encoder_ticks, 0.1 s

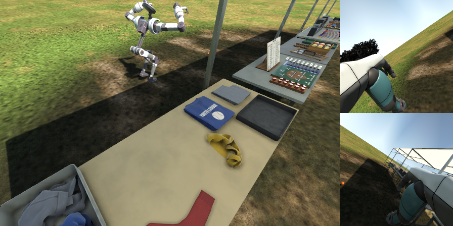R joints 140 80 -61 129 -126 96 -119, 636 -442 1207, 46 -21 -87, 78 -38 50, 50, tips 21 10 153, 21 106 155, 9 54 93. L joints 149 80 -70 129 55 -95 61, 637 445 1206, 45 22 -87, -79 -37 -50, 50, tips 21 -10 153, 21 -106 154, 9 -54 93. Torso joints 258. Base. Camera -1870 -2216 1615, 56 48 -68, 65 -76 1
3645,2954,1354,3519,618,3140,696,50,21,10,153,21,106,155,9,54,93,3739,2962,1248,3515,2673,973,2743,50,21,-10,153,21,-106,154,9,-54,93,258,0,0,2048

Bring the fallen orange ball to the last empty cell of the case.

3645,2954,1354,3520,618,3142,697,50,21,10,153,21,106,155,9,54,93,3739,2963,1249,3516,2673,973,2743,50,21,-10,153,21,-106,154,9,-54,93,258,61,0,2047
